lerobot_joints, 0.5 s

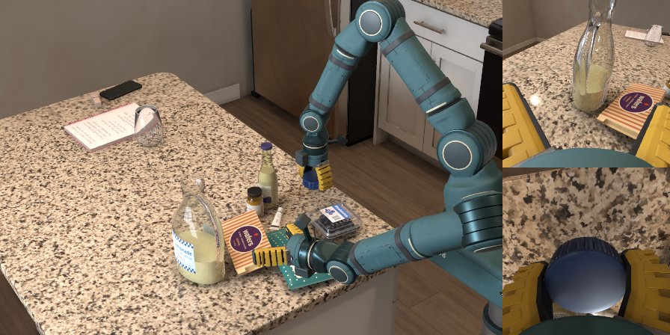R joints 68 20 -1 119 -17 23 -55, 205 -571 64, 0 1 -100, -1 100 1, 60. L joints -7 66 27 98 128 33 -13, 566 -267 193, 34 -93 -14, -94 -34 -7, 87. Torso joints 214. Camera 1344 891 1241, -46 -72 -52, -83 56 -4
{"right_j1.pos": 68.0, "right_j2.pos": 19.9, "right_j3.pos": -1.3, "right_j4.pos": 119.2, "right_j5.pos": -17.0, "right_j6.pos": 23.4, "right_j7.pos": -55.2, "right_grip.pos": 69, "left_j1.pos": -6.6, "left_j2.pos": 66.2, "left_j3.pos": 27.1, "left_j4.pos": 97.6, "left_j5.pos": 127.8, "left_j6.pos": 32.5, "left_j7.pos": -13.1, "left_grip.pos": 100, "t1.pos": 214.4}

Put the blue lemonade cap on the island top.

{"right_j1.pos": 67.1, "right_j2.pos": 27.8, "right_j3.pos": -3.4, "right_j4.pos": 117.8, "right_j5.pos": -18.9, "right_j6.pos": 16.6, "right_j7.pos": -53.5, "right_grip.pos": 57, "left_j1.pos": -6.6, "left_j2.pos": 66.3, "left_j3.pos": 27.1, "left_j4.pos": 97.5, "left_j5.pos": 127.7, "left_j6.pos": 32.6, "left_j7.pos": -13.0, "left_grip.pos": 100, "t1.pos": 214.5}
